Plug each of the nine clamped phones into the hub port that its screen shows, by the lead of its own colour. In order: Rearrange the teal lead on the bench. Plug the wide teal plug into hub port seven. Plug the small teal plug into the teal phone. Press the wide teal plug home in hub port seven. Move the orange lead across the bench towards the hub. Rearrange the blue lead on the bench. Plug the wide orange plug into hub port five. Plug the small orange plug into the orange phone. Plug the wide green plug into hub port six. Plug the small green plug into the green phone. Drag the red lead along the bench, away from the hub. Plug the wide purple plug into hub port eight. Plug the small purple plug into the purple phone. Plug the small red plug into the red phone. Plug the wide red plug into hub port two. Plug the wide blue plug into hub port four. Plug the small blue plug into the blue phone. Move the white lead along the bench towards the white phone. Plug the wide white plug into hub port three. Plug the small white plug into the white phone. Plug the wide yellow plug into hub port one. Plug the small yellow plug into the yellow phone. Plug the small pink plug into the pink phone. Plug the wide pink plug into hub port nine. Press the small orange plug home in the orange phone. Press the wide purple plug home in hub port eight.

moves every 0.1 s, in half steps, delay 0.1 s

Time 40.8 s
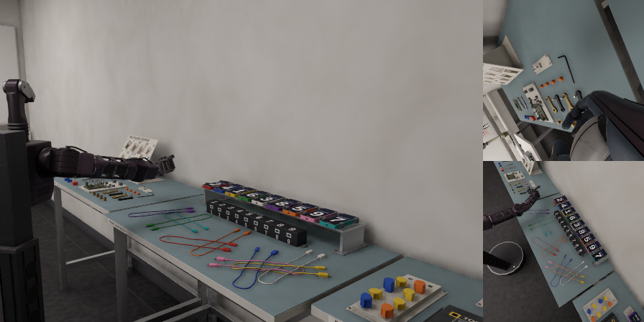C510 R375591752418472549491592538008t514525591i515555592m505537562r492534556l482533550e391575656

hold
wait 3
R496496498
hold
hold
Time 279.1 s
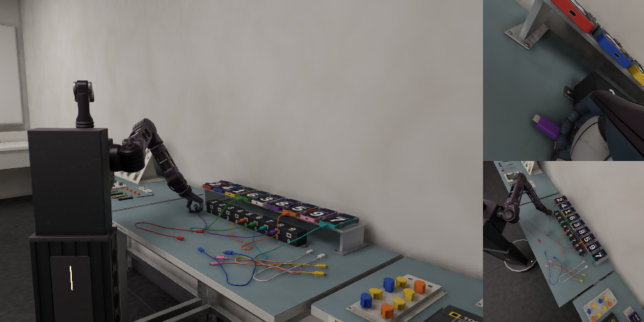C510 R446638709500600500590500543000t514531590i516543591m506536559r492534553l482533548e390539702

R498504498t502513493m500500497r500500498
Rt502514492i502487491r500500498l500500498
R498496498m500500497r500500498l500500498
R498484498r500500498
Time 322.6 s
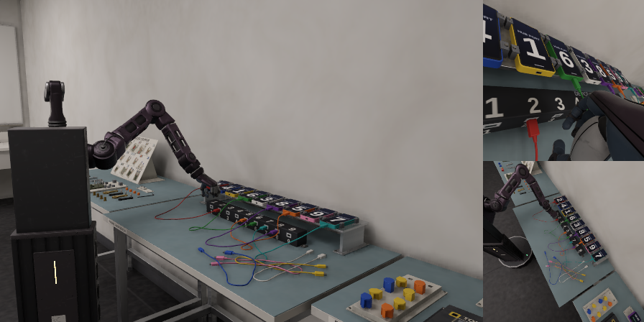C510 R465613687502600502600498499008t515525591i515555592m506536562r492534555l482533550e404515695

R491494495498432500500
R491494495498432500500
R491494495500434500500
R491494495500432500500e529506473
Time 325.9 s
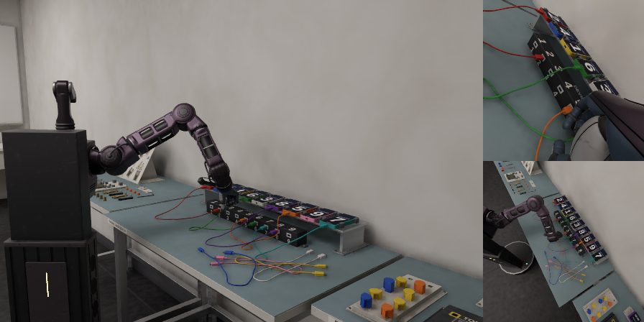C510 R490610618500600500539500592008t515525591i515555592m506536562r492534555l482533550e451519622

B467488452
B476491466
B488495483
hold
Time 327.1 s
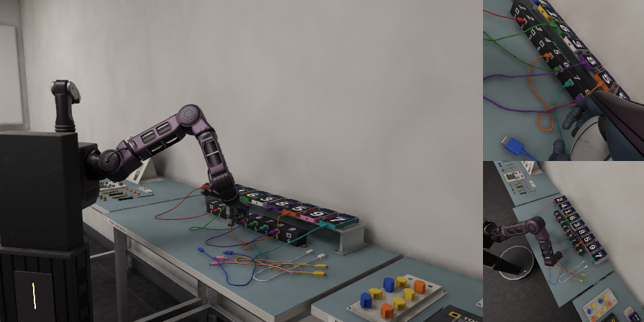C510 R496610585500600500550500586008t515525591i515555592m506536562r492534555l482533550e457520599

R498548504
R498560504500496500500
R496564503
R496556503498496498500
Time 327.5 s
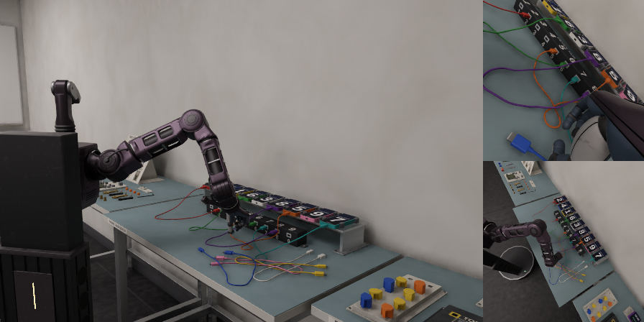C510 R496620586500600500548500587008t515525591i515555592m506536562r492534555l482533550e462527596

R496544503
R498524504
R498508502500500500500
hold
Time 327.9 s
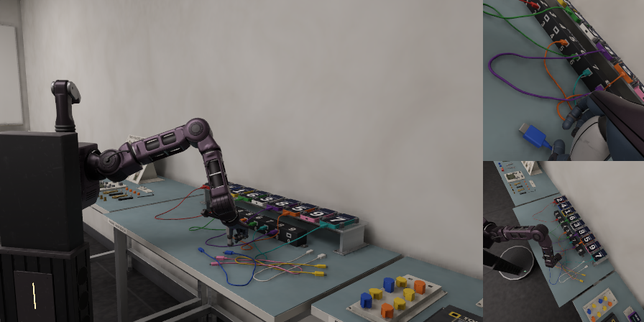C510 R496629586500600500547500588008t515525591i515555592m506536562r492534555l482533550e463531594

hold
R498512500500502500500
R496526500
R496532500500502500500
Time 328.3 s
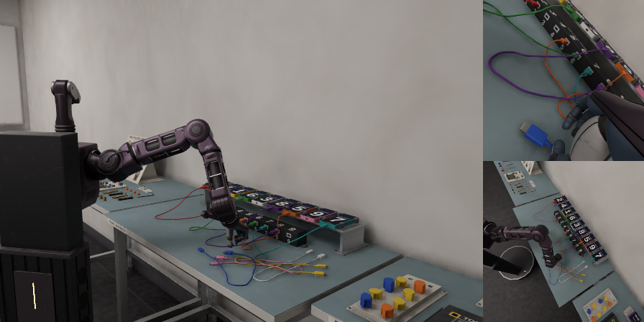C510 R496631586500600500548500588008t515525591i515555592m506536562r492534555l482533550e464533593

R498528502500502500500
R498524502
R498518502
R498510500
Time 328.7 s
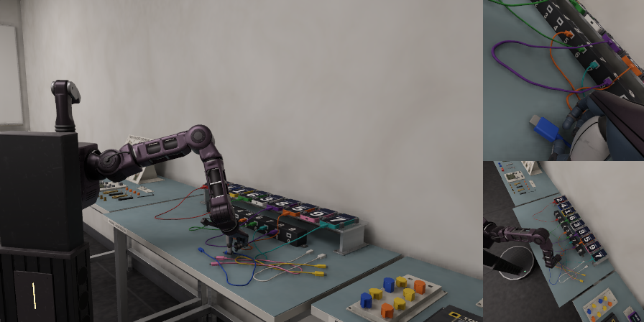C510 R495637586500600500549500587008t515525591i515555592m506536562r492534555l482533550e465537591

hold
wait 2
R498498502t500503500i501495500
hold
R496498501t500503500i501495500
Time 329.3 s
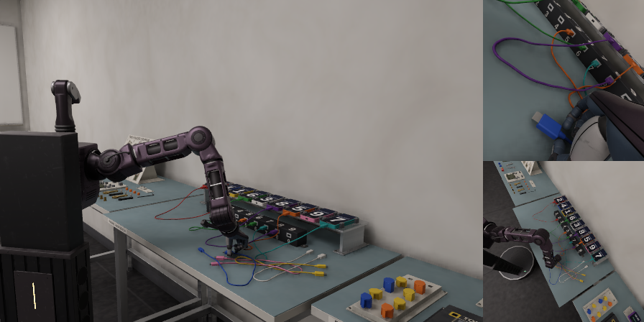C510 R495637586500600500549500587006t515526591i515552592m506536562r492534555l482533550e466537591

Rt500502500i500495500
Rt500502500i500495500
Rt500497500i501495500
Ri501495500
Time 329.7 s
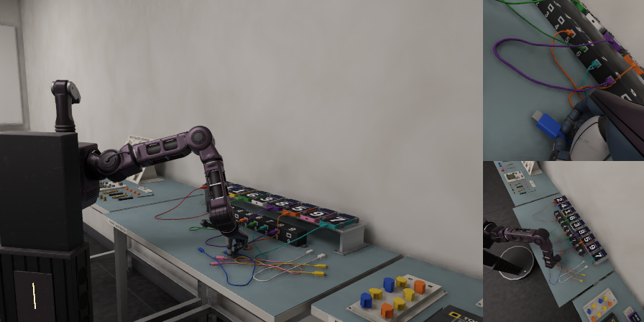C510 R495637586500600500549500587000t515529591i515546592m506536562r492534555l482533550e465537591

Rt500506497i501495497r500500499l500500499
Rt501513494i502491493m500500498r500500497l500500498
Rt502516493i502490492m500500497l501500498
Rl501500498
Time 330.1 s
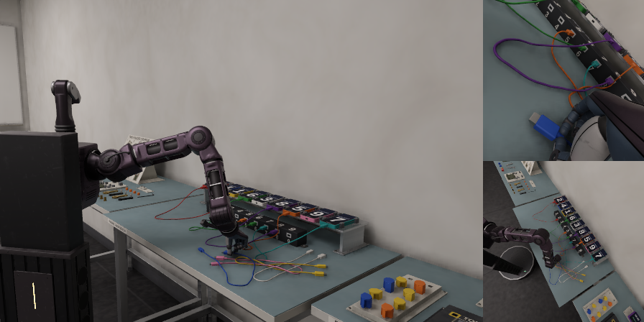C510 R495637586500600500549500587000t515530590i516543590m506536561r492534554l482533549e465537591

R498500502m500500497r500500498l501500498
Rt502513493i503489493m500500497r500500498
Rt502514492r500500498l500500498
R498494502i503488492m500500497r500500498l500500498
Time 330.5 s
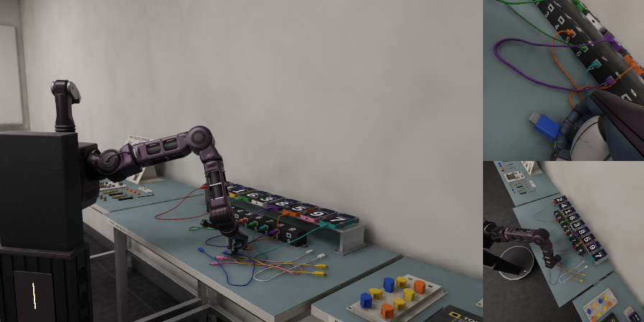C510 R495637586500600500549500587000t515531590i516543591m506536557r492534551l483533547e466537591

R498484502t502515492r500500498
R500474500i503487491m500500497r500500498l500500498
R500468500m500501498r499501498l500501498
R498470502
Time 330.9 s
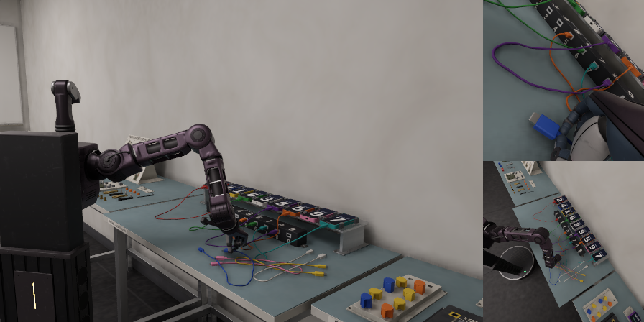C510 R495634586500600500549500587000t515531590i516543591m506536554r492534549l482533545e464534593

R498472502
R498480500
R498490500t502515491r500501499l500501499
hold
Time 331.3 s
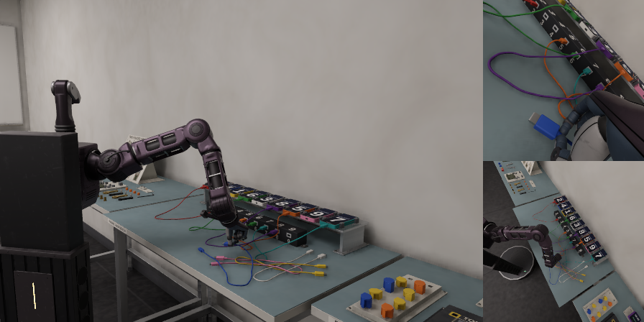C510 R495629586500600500549500587000t515531590i516543591m506537553r491535548l482534544e463531594

hold
R497464506500502500500e487470506
R495432511500510500500
R484434530500528498500
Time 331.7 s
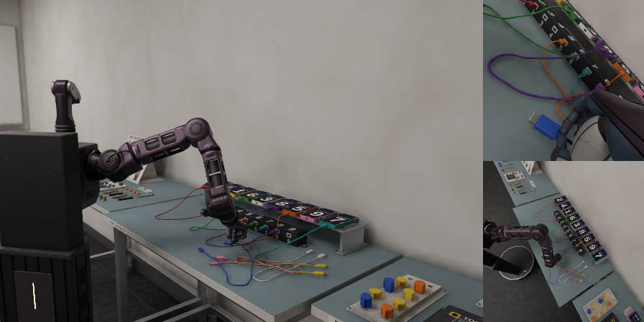C510 R495624587500600500550500587000t515531590i516543591m506537553r491536547l482535543e461525596

R478454552502546498500
R474478563502556498500
R474494563502556498500
R472500563502556498500
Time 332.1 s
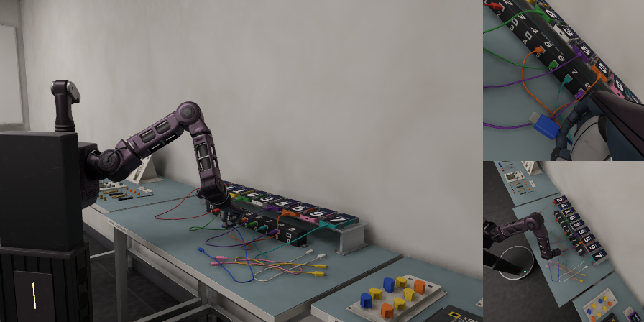C510 R491616597502600501576498564000t515531590i516543591m506537553r491536547l482535543e452515607

R472500563502558498500
R472500561504558499500
R472500561504556499500
R474500563504558499500
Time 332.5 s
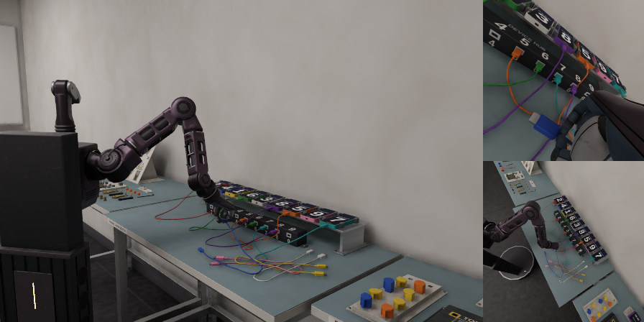C510 R485616611503600502596496527000t515531590i516543591m506537553r491536547l482535543e442513625

R474500563504558500500
R472500563504558500500e419514585
R474500561504556499500e412520580
R474500561504556499500e406532577
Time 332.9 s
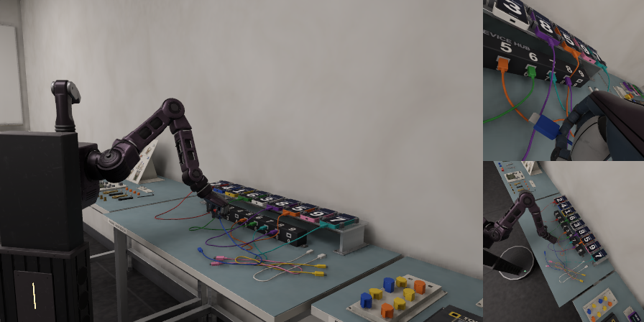C510 R480616624504600503599496484000t515531590i516543591m506537553r491536547l482535543e425517644

R474500563504558499500
R476504568506558501500
R481512570506556501500
R496526578506554501500e454580543
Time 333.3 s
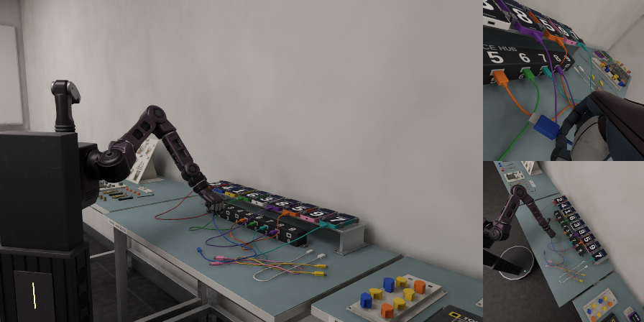C510 R475617639507600505583497445000t515531590i516543591m506537553r491536547l482535543e404529659

R514542582506548501500e497578528
R529546574504536500500e528570516
R533542560502524500500e539560507
R531528546502514500500e536550502
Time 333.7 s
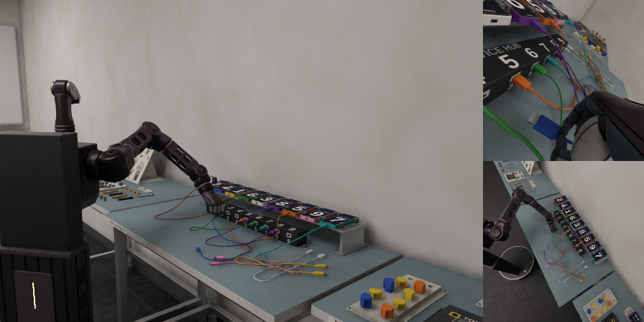C510 R479626655508600505562499422000t515531590i516543591m506537553r491536547l482535543e407544663

R526518533502506500500e528538499
R520510521e525522497
R515504512e518516498
R507500505e508508499
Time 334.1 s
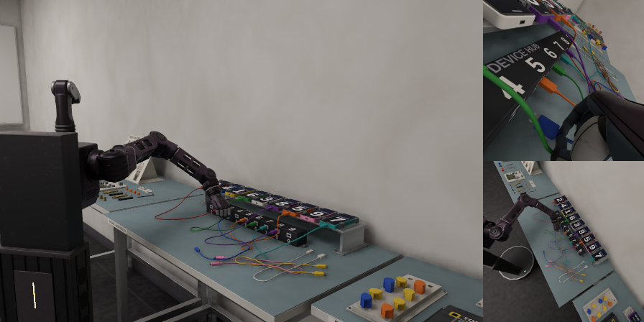C510 R484630662508600505558500419000t515531590i516543591m506537553r491536547l482535543e411550663

R502498502e504500499
hold
hold
hold
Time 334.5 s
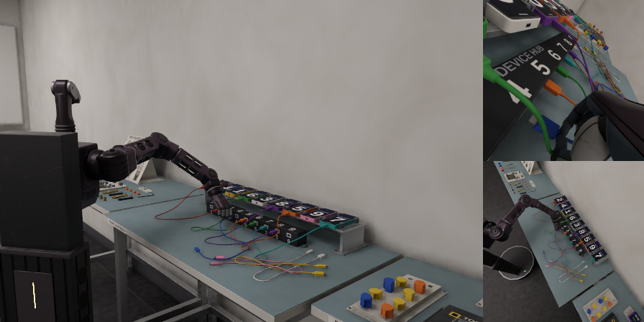C510 R485631663508600506559500419000t515531590i516543591m506537553r491536547l482535543e412550662

hold
R498498498500502500500
R499498496
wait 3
R498496502502502498500
R500496502
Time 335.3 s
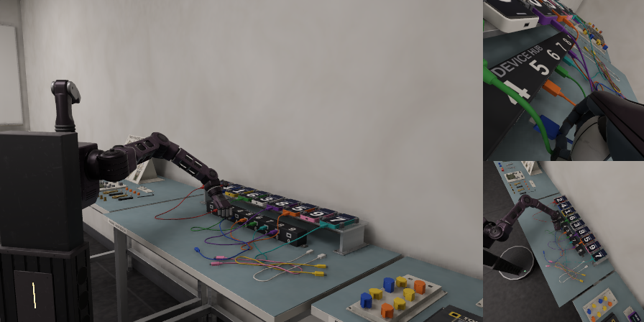C510 R485631662508600506558500418000t515531590i516543591m506537553r491536547l482535543e412550662

R502496502
R504498502500502500500
hold
R502498502
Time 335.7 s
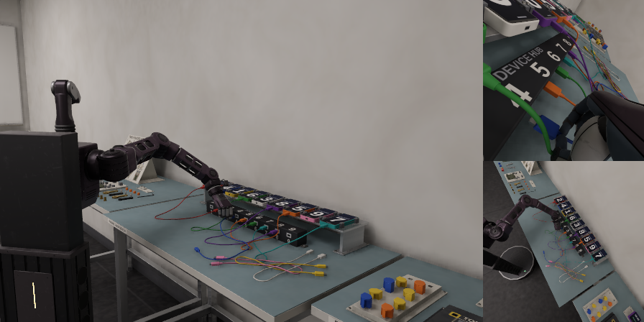C510 R486630663508599506557500418000t515531590i516543591m506537553r491536547l482535543e413551662

R502498502
R504498502
R503498504
R503498504
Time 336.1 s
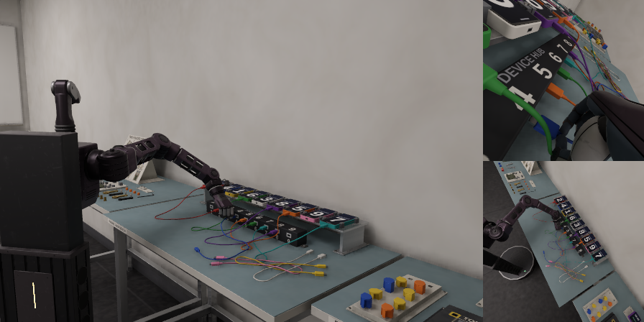C510 R487630664508599506557500418000t515531590i516543591m506537553r491536547l482535543e414551662

R505498505
R505500507
R507500509
R509500511
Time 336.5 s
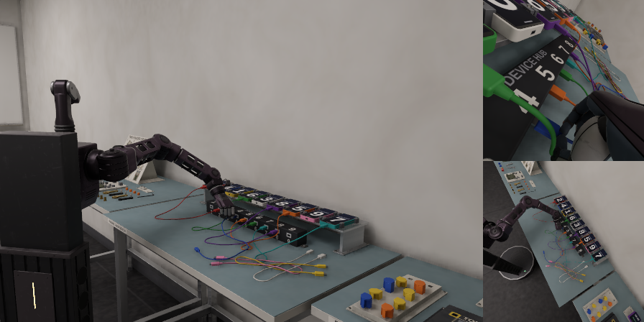C510 R487630665508599506556500417000t514531590i516544591m506537553r491536547l482535543e415553662

R510500513
R510500515
R510500517
R510500517
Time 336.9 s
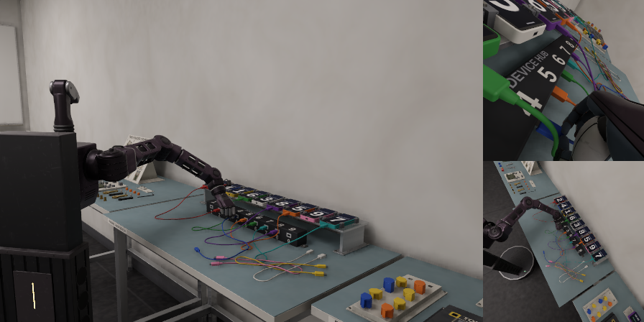C510 R488630665508600506556500417000t512532590i516544592m506537553r491536547l482535543e416554661

R510498517
hold
hold
hold
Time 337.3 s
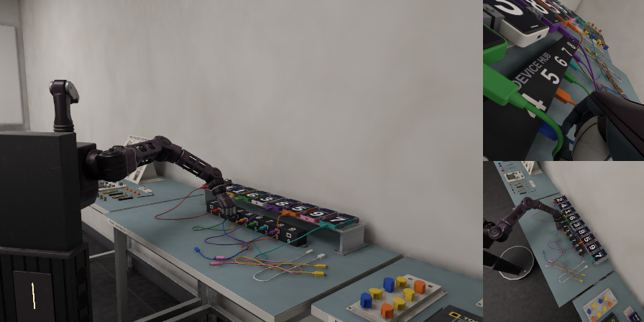C510 R489630666508600506556500417000t512532590i516544592m506537553r491536547l482535543e417554661

R498500504t505514492
R492498497t504509494i502491493m500500502r500500501l500500501
R492498497t503500499i500501498m500500505r500499503l501499504
R494492497t502493501i499509500r500498507l501498505
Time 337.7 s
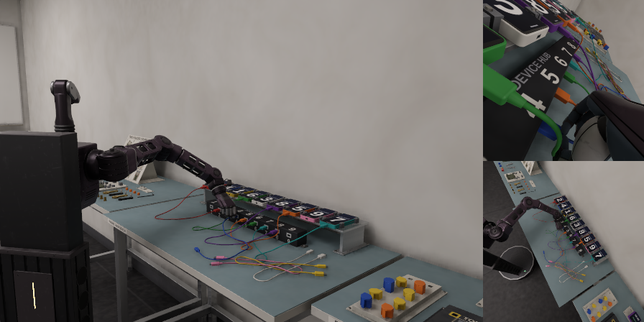C510 R489630666508599506556501417000t513532590i516544591m506537554r491536548l482535543e415553662

R494462499t501492501i498510500m499500505l500499505
R497426496500498500500t501492501i499509501m499500505
R496404479500492500500t500496500i499504500r500500502l500500502
R493404457498484500500t500499500i500501500r500500502
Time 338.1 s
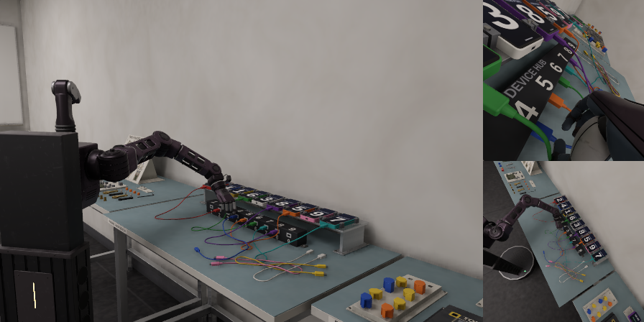C510 R488620666508599507558501418009t515524590i515555591m505537561r492534554l482533549e413542661

R487440422496468500500t500501500i500499500
R485484389494454499500
R483506373492446501500
R482510371492446501500
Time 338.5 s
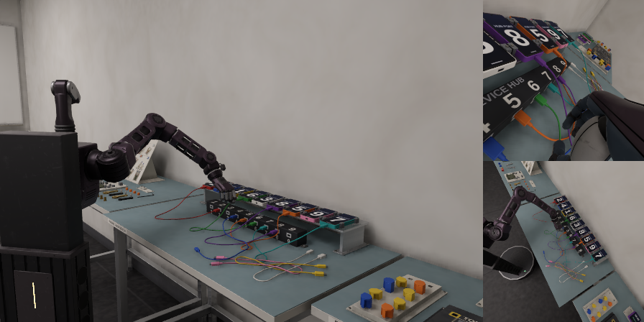C510 R486610647507600506577498437009t515525590i515555592m505537562r492534556l482533550e412524655

R481512373494446501500
R481512375494446499500
R481514375494446499500
R481516377496446501500e604492412
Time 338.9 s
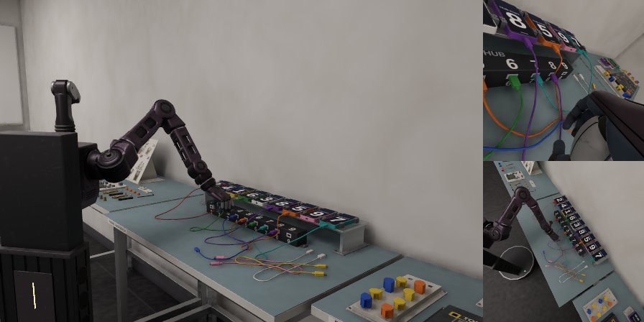C510 R483613620504600503596497473008t515525590i515555592m505537562r492534556l482533550e429515640

R481522379496446503500e611512401
R482528381496448501500e607534400
R484530387498450502500e597548403
R484528399498454502500e579554411
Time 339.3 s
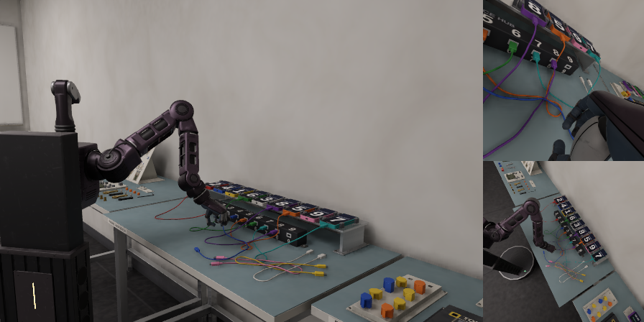C510 R479619594502600501599498512008t515525590i515555592m505537562r492534556l482533550e451521619

R486522418498464502500
R487518438498472502500
R492510465500484500500
hold
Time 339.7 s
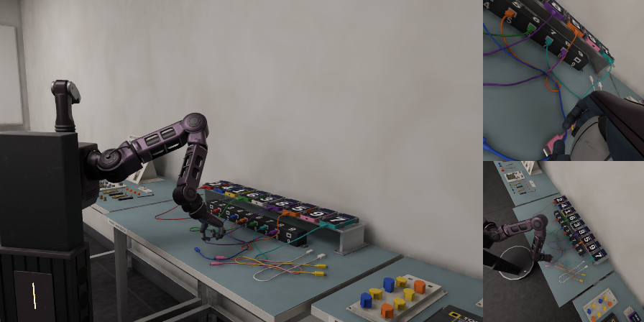C510 R477623577500600500593500537008t515525590i515555592m505537562r492534556l482533550e460530608

R498498502500500500500
hold
hold
R500500500
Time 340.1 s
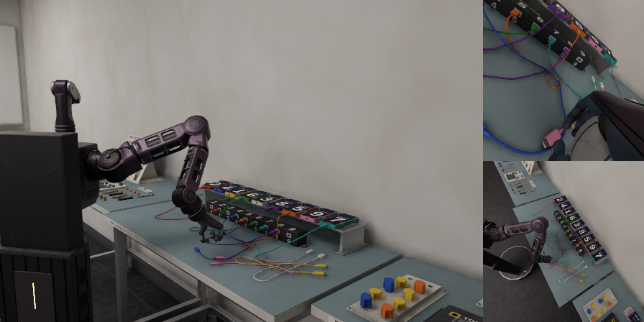C510 R476623577500600500593500537008t515525590i515555592m505537562r492534556l482533550e460530608

hold
B503504500
B510514501
B518525501
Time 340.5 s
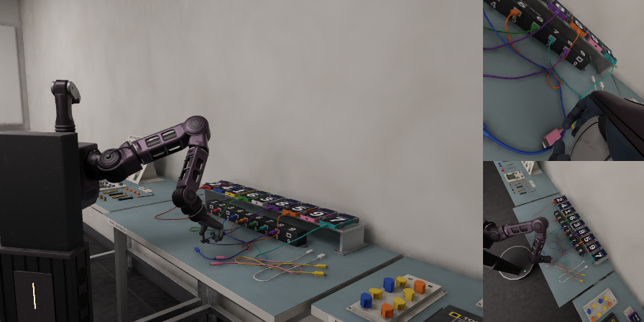C510 R476624577500600501593500537008t515525590i515555592m505537562r492534556l482533550e458530610

B523532501
B522531501
B515521501
hold
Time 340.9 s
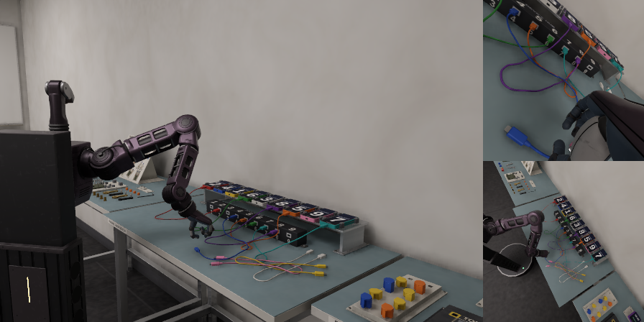C510 R464623590500600500593500538008t515525590i515555592m505537562r492534556l482533550e448530620

hold
hold
hold
hold
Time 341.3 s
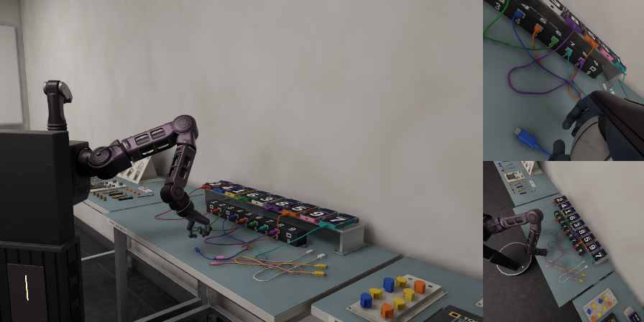C510 R465624589499600500593500537008t515525590i515555592m505537562r492534556l482533550e448530620

hold
hold
hold
R498514502
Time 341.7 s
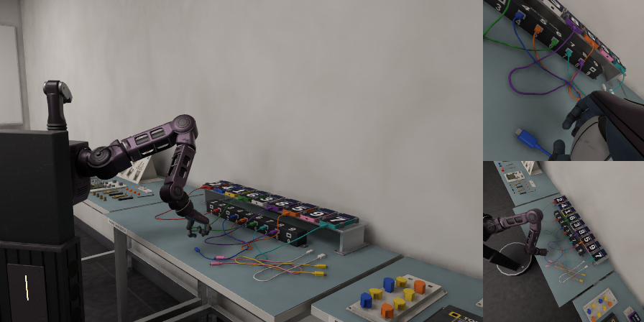C510 R464623590500600500593500538008t515525590i515555592m505537562r492534556l482533550e448530620

R498530504500502500500
R498540504
R498544504
R498542502
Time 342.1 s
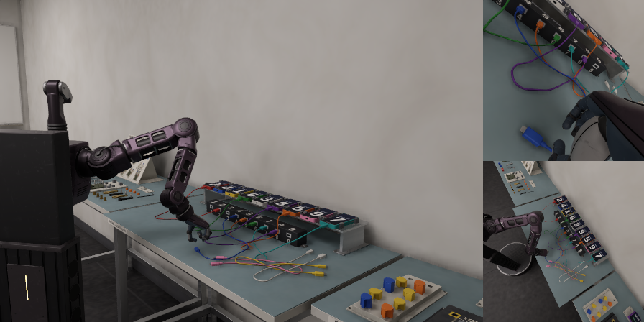C510 R464630590500600500593500537008t515525590i515555592m505537562r492534556l482533550e450535617

R498536502
R498526502500502500500
R500520500
hold
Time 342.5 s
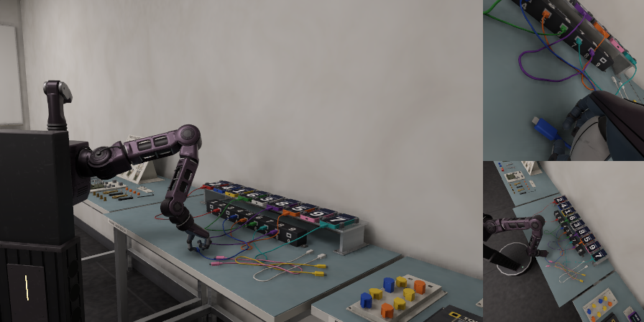C510 R464637590500600500593500536008t515525590i515555592m505537562r492534556l482533550e452539614

R498502502
hold
hold
hold
